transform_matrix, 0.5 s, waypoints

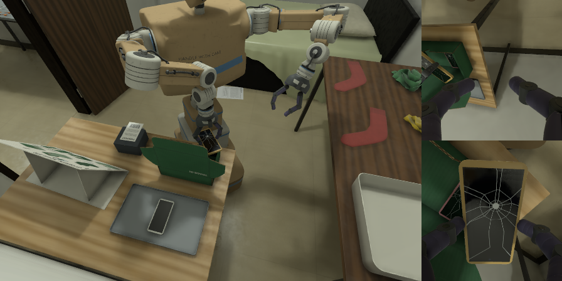R 329 -98 149, 13 1 -99, 0 100 1, 60, tips 0 -39 146, 0 38 146. L 390 194 264, 12 -50 -86, 68 68 -29, 40, tips 0 29 146, 0 -28 147. Base. Camera 865 -321 895, -56 24 -79, 40 92 0
right matrix: -0.992 0.004 0.126 0.329 0.006 1.000 0.010 -0.098 -0.126 0.011 -0.992 0.149; gripper: 0.060; thumb: 0.000 -0.039 0.146; index: 0.000 0.038 0.146
left matrix: -0.727 0.676 0.121 0.390 0.546 0.676 -0.495 0.194 -0.417 -0.294 -0.860 0.264; gripper: 0.040; thumb: 0.000 0.029 0.146; index: 0.000 -0.028 0.147
base: 0.000 0.000 0.000

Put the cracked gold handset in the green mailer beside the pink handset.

right matrix: -0.992 0.005 0.126 0.330 0.006 1.000 0.010 -0.098 -0.126 0.011 -0.992 0.149; gripper: 0.045; thumb: 0.000 -0.023 0.143; index: 0.000 0.015 0.142
left matrix: -0.725 0.678 0.124 0.390 0.544 0.673 -0.500 0.194 -0.422 -0.295 -0.857 0.264; gripper: 0.039
base: 0.010 0.054 -0.293
